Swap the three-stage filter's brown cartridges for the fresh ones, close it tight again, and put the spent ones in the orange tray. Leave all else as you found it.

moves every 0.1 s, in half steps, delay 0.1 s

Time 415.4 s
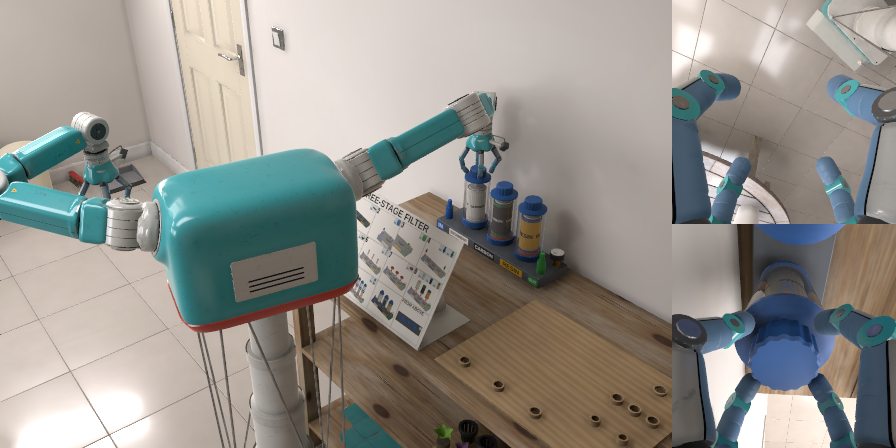C531 R594758744500600500400500491058t500465622i536500623m500536623r465500623e572684678 L343729660500600500596500529080t500546623i547500623m500453623r454500623e300687603

R502496499500412500500t500503500i497500500m500496500r504500500
R499498498500444500500t500509500i496500500m500495500
Rt500503500r504500500
R500498500500500500500t500503500i496500500m500495500r504500500
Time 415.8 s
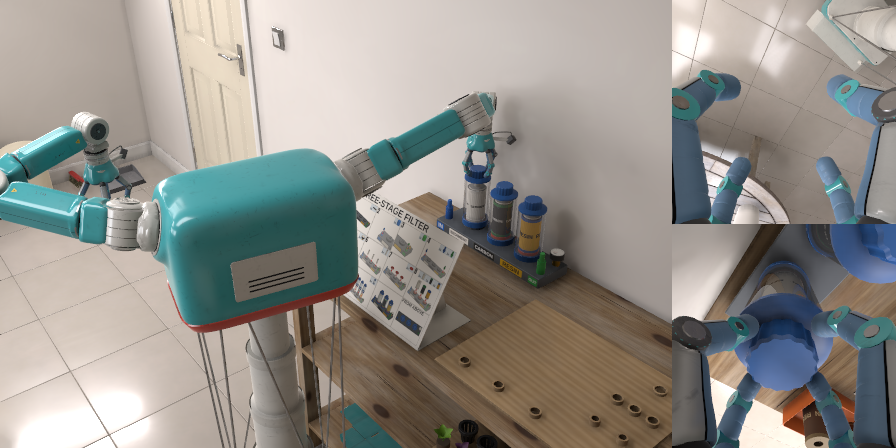C531 R594758744500600500413500450048t500470622i533500623m500532623r468500623e572684678 L343729660500600500596500529080t500546623i547500623m500453623r454500623e300687603

R502496499500508500500t500503500i496500500m500496500r504500500
R502496499500528500500i496500500m500496500r499500500
R502498499500552500500t500500501i496500501m500501500
R502498499500578500500t500511496i483500494m500481493r519500493
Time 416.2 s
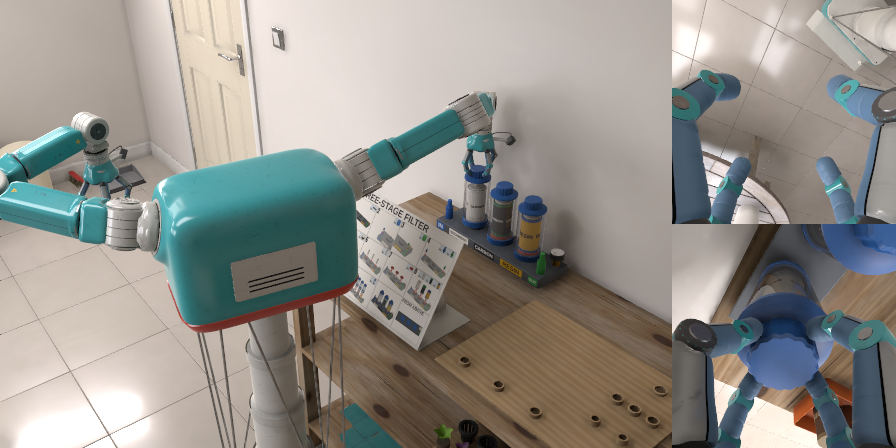C531 R594758744500600500405500469045t500471623i528500623m500530623r468500623e572684678 L343729660500600500596500529080t500546623i547500623m500453623r454500623e300687603

R502498499500596500500t500523488i468500482m500464480r536500481
R500498500501604502500t500529483i463500474m500458472r542500473
R500498500501606502500t500524487i466500479m500461476r538500478
R501496502500606500500t500522489i469500482m500463479r536500480
